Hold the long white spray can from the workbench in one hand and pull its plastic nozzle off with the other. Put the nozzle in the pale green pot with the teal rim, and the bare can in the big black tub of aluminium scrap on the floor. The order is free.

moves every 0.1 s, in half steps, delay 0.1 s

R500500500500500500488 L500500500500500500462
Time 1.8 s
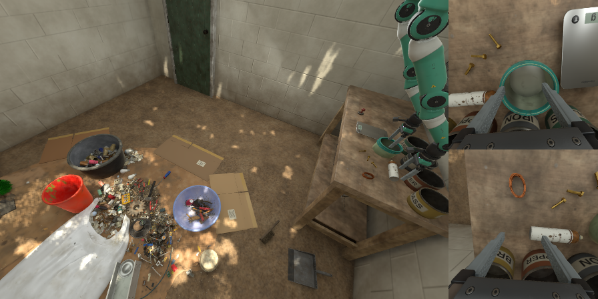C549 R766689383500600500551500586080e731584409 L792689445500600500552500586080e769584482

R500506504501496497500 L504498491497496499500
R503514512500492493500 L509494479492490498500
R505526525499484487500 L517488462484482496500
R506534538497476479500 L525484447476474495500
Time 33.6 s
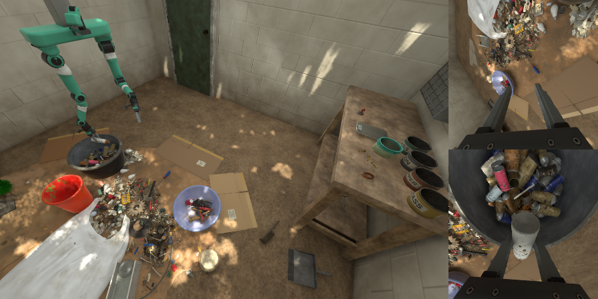C549 R199835559519598502486501599041e200718575 L311782578523580445476560576050e258718656

hold
hold
hold
hold
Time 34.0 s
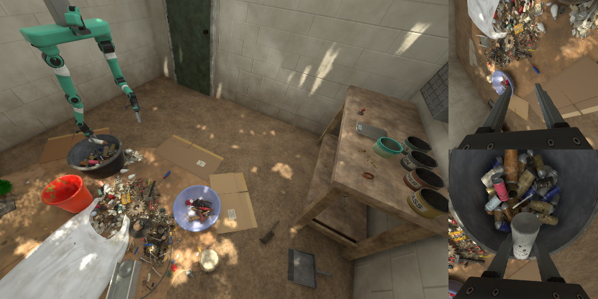C549 R192838559513599502485500599041e194718569 L311782578523580445476560576050e258718656

hold
R500504500e495502496 L500504500
R500514500e496514498 L500514500e500514500
R500530500e496530498 L500530500e500530500
R500548500e483542482 L500548500e500546500
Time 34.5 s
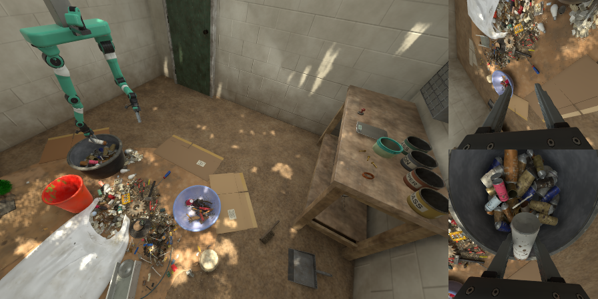C549 R192839559513599502485500599041e194718569 L311782578523580445476560576050e258719656

R500564500e475550473 L500564500e502556499
R500576500e505562504 L500574500e502562499
R499574498e508566509 L500572500e502564499
R500574500e518568520 L501570502e502564499
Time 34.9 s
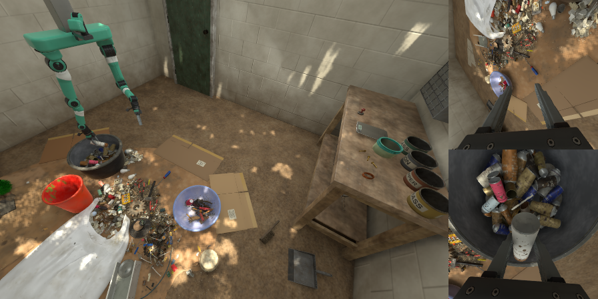C549 R192848559512599502485500599041e192725566 L311792578523580445475560576050e258726656

R500574500e513568515 L503566501e500564500
R499574498e510566513 L500568500e500564500
R498574497e508566509 L499566498e500564500
R499574498e507566508 L500566500e500564500
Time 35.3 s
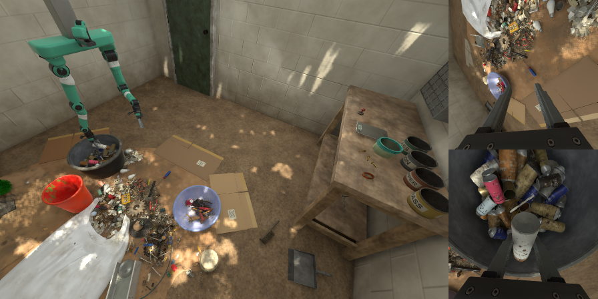C549 R192858559512599501485500599041e193735568 L311802578523580445475560576050e258736656

R499574498e507566508 L500566500e500564500
R499572498e497564499 L500564500e500566500
R499564498e485562486 L500556500e498566501
R499550498e504556507 L500542500e498554501
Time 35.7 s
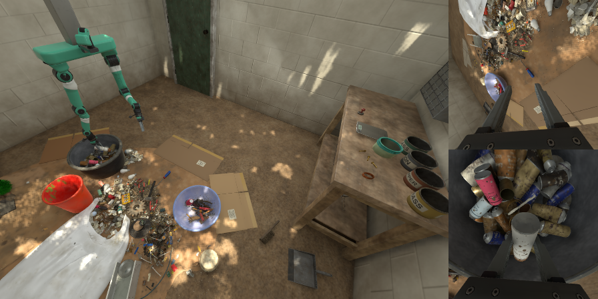C549 R192868559512599502485500599041e193745568 L312812578523580445476560576050e258746656

Re508536509
hold
R501504502
hold
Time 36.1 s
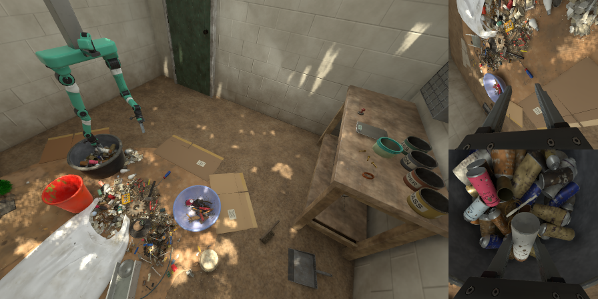C549 R192873559513599502485500599041e194752568 L312816578523580445476560576050e258753656

hold
hold
hold
R501500502500500500539
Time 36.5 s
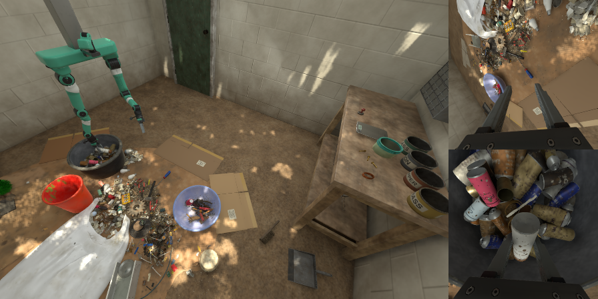C549 R192873558513599502485500599041e193752568 L311816578523580445476560576050e258753656

hold
hold
hold
hold
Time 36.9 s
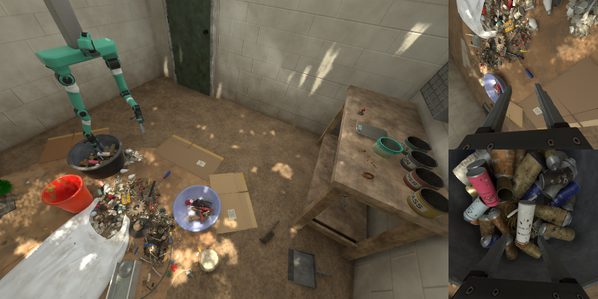C549 R192873559513599502485500599071e193752568 L312816578523580445476560576050e258753656

hold
R498498497498500501500
R487488489496500505500
R477474481492500509500
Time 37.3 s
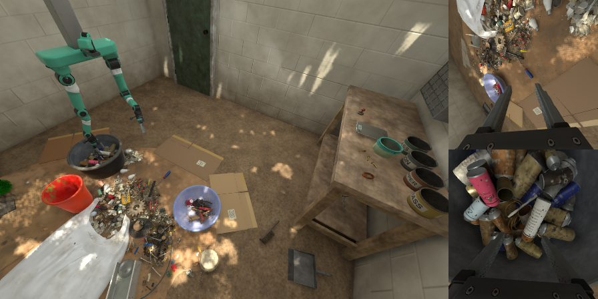C549 R191873558513599502485500599080e194752568 L311816578523580445476560576050e258753656

R460452467485502518500
R443428454477502527500
R427410441472504535500
R417398432467504540500
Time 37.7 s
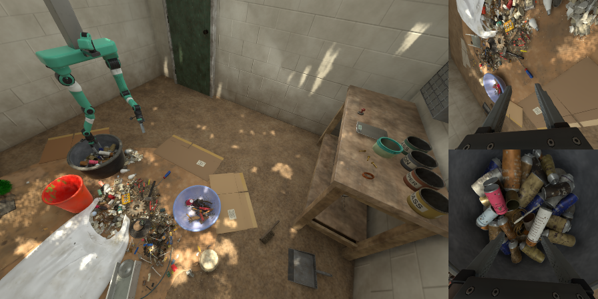C549 R186866554504600494485506599080e203752579 L312816578523580445476560576050e258753656

R412394428466504541500
R412394428466502541500
R423406438470502536500
R436424449475502528500
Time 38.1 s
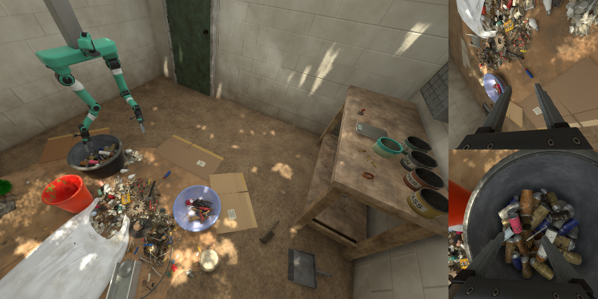C549 R173850543484596478484519597080e213750589 L312816578523580445476560576050e258753656

R457448465483502519500
hold
hold
hold
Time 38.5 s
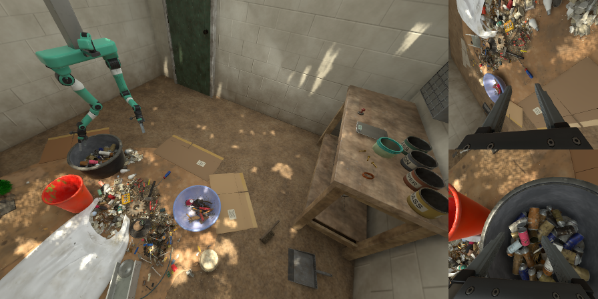C549 R166843538474592470483526595080e216749592 L312816578523580445476560576050e258753656

hold
hold
hold
hold
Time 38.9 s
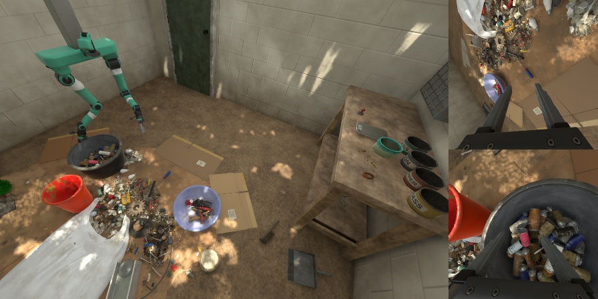C549 R166842538473592470483526595080e216749592 L312816578523580445476560576050e258753656

hold
hold
hold
hold
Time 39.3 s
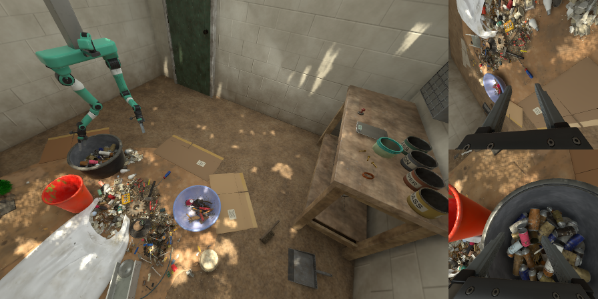C549 R166842538473592470483526595080e216749592 L312816578523580445476560576050e258753656

done
